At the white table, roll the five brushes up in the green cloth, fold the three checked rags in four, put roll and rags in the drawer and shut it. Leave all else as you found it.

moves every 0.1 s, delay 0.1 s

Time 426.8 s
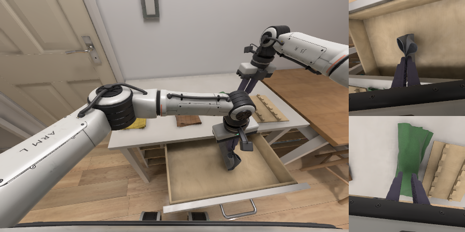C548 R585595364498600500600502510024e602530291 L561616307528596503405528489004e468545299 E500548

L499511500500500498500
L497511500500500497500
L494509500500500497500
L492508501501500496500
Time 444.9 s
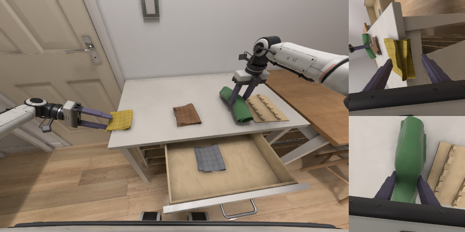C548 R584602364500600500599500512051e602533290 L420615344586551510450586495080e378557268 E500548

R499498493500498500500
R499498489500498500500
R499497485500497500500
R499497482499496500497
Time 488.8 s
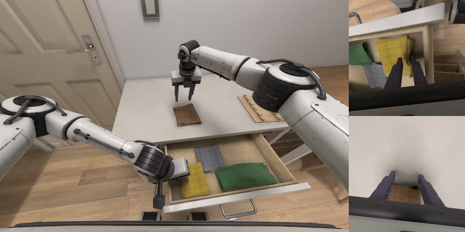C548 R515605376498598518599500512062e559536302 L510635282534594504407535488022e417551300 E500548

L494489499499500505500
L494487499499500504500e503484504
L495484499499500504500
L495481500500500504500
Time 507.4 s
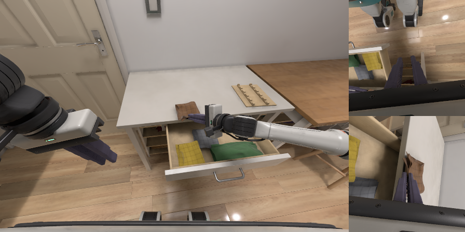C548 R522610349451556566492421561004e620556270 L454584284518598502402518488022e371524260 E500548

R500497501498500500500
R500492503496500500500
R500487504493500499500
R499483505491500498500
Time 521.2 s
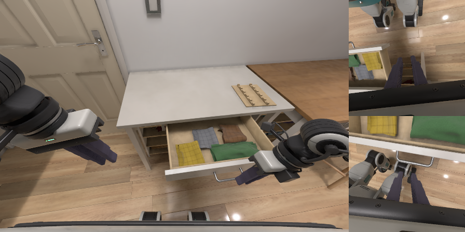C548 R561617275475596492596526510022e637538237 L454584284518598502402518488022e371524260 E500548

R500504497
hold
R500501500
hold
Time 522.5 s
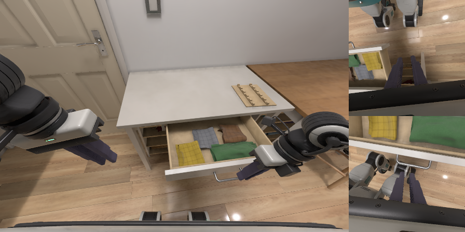C548 R562612282476597494596524510006e637538241 L454584284518598502402518488022e371524260 E500548

R502498539506500495500
R503499541507500495500e492497526
R502499542508500495500
R502499542508500494500
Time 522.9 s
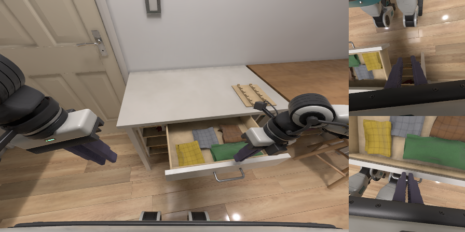C548 R563611296482598501598517512006e634537250 L454584284518598502402518488022e371524260 E500548

R502502539507501494504
R502505537507501495504
R502509533507500494504
R502514528506500494500
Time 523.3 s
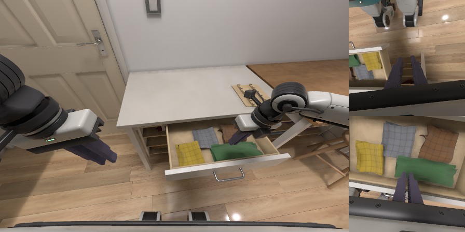C548 R564612316492599513599506513010e628538263 L454584284518598502402518488022e371524260 E500548

R503518525506500494497
R503519524506500494500
R502519523506500493500
R502518523505501494500
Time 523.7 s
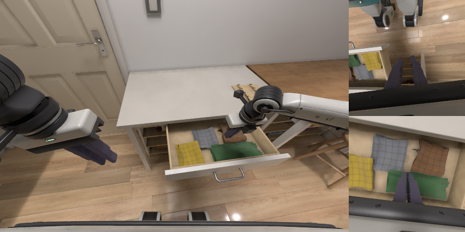C548 R565620327502598521599496513004e623542271 L454584284518598502402518488022e371524260 E500548

R502516520505500495500e489504513
R502514516504500495500
R501508510503500497500
R501504504
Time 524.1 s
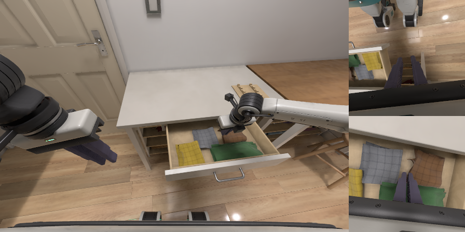C548 R566626335509596526598487512004e619543275 L454584284518598502402518488022e371524260 E500548

R501501502
hold
hold
hold
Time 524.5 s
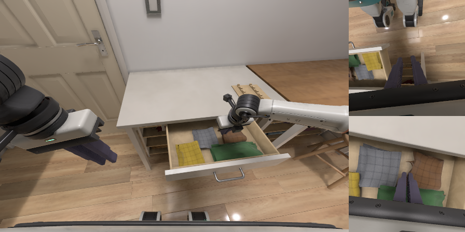C548 R566627336510596527598487512004e619544275 L454584284518598502402518488022e371524260 E500548

R500501500
R500504502
R500509505498500501500
R499513508497500502500
R499515510497500502500
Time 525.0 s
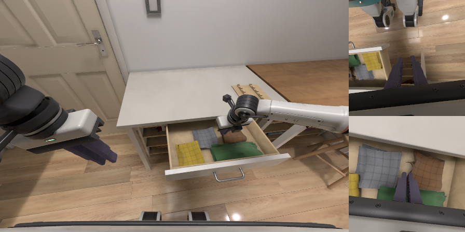C548 R566630337509596525599488512004e618545277 L454584284518598502402518488022e371524260 E500548

R499516509498501502500
R500515507498501502500
R500513505
R500511504
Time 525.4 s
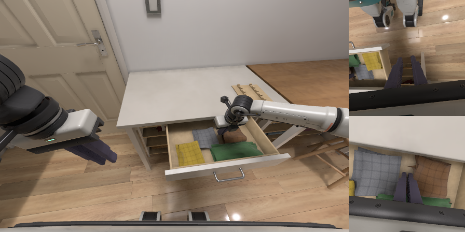C548 R566636341506597522599491511004e615548279 L454584284518598502402518488022e371524260 E500548

R500510502
R500507503
R500505504
R500503506
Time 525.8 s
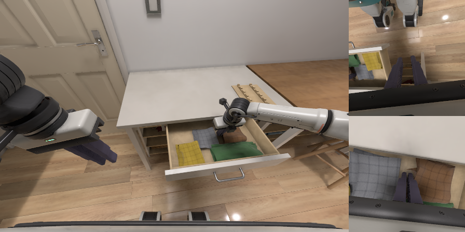C548 R566641342506597522599491511004e614550279 L454584284518598502402518488022e371524260 E500548

R500502507
R499500507
R499500507
R499500508
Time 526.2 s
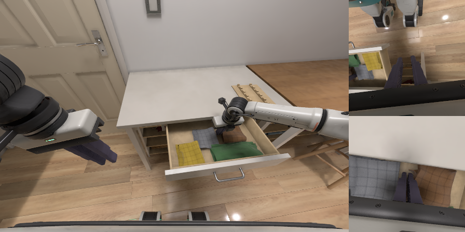C548 R566641345506597522599491511004e612550281 L454584284518598502402518488022e371524260 E500548

R499500507
R499500507
R499500506
R500500504
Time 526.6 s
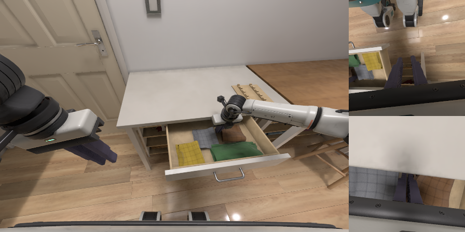C548 R566641348506597522599491511004e611551282 L454584284518598502402518488022e371524260 E500548

hold
R500500501
hold
hold
hold
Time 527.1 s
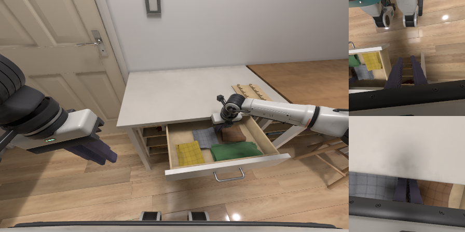C548 R566641349506597522599491512004e610551283 L454584284518598502402518488022e371524260 E500548

R500499500
R500497500
R500493499
R499489499
R498486498500499500500
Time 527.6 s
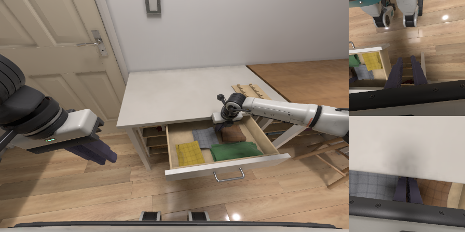C548 R565639349506597522599491511004e610550283 L454584284518598502402518488022e371524260 E500548

R498485497
R499485492501500499500
R500484487e508489495
R501482483502500498500
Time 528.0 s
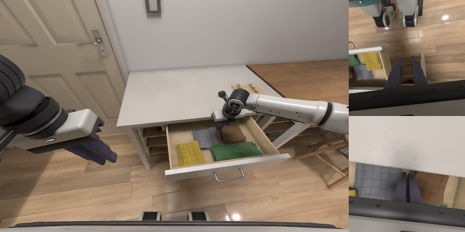C548 R565632346507597523599490512004e613546281 L454584284518598502402518488022e371524260 E500548

R501482480502499498500
R502483480502499498500
R502484482502500498500
R500489487
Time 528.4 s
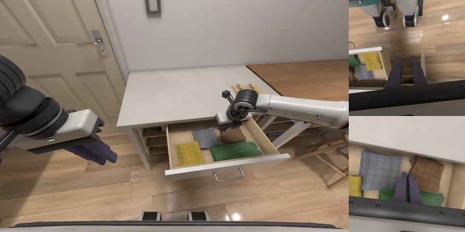C548 R565625338509596527598487513004e617543277 L454584284518598502402518488022e371524260 E500548

R500495494
R501499498500500500500
hold
hold
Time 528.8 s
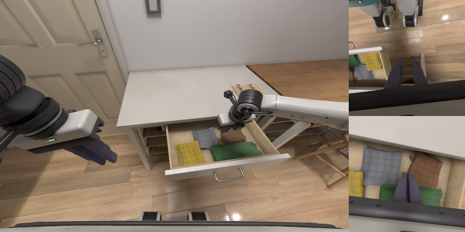C548 R565623336510596528598486512004e619542275 L454584284518598502402518488022e371524260 E500548

hold
R499499498
R499497496499500501500
R499493490497500503500
R499490483496500505500
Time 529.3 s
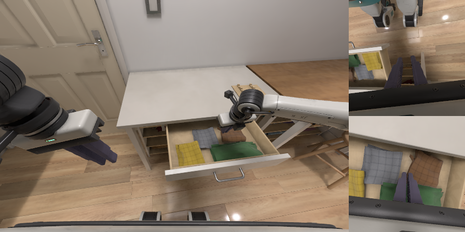C548 R565621333508596525599489512004e620541274 L454584284518598502402518488022e371524260 E500548

R499486477495500506500
R498484473494500507500
R498484471493500508500
R498485469493500508500
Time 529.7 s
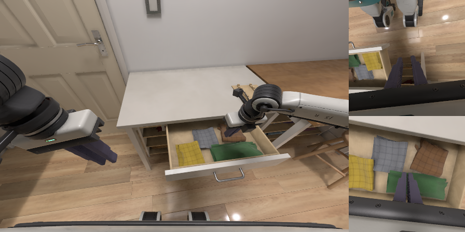C548 R564616323499598519599498513004e625540269 L454584284518598502402518488022e371524260 E500548

R498489467493500507500
R498493464492500506500
R498496461492499506500e511495479
R498499458492499506500
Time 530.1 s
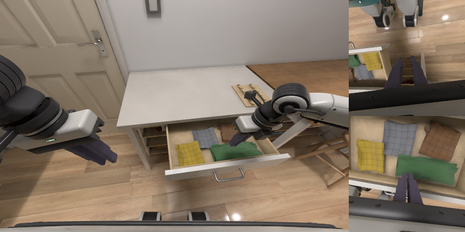C548 R563611308489599508599510513004e630538259 L454584284518598502402518488022e371524260 E500548

R498500458492500506500
R497500458493500505500
R498502459493500505500
R498505461493500505500
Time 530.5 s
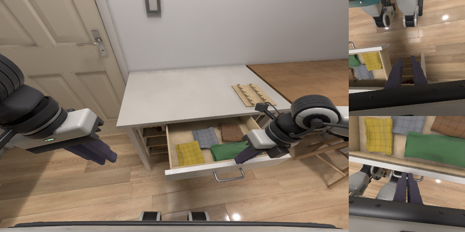C548 R562610290480598498597520512004e635537248 L454583284518598502402518488022e371524260 E500548

R499510468495499504500
R499517475497500502500
R500522482498500501500
R500525487
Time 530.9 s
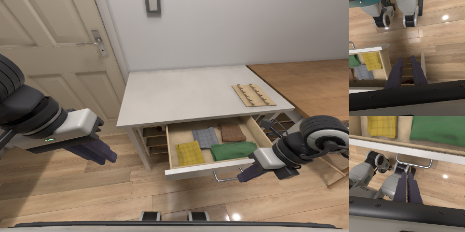C548 R561618276475596492596526510004e637538237 L454584284518598502402518488022e371524260 E500548

R500526493
R500527498
R500527501
R500525501
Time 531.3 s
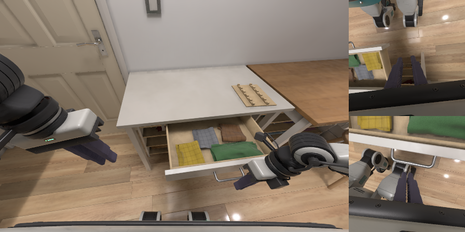C548 R561628274475596491596526510004e637540238 L454584284518598502402518488022e371524260 E500548

R500522501
R500519501
R500512501e498502506
R500505501e499497505
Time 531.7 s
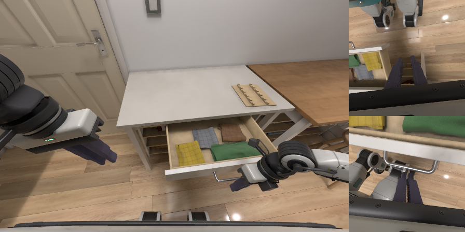C548 R561637274475596491596526510004e636543242 L454584284518598502402518488022e371524260 E500548

Re500498501
hold
hold
hold
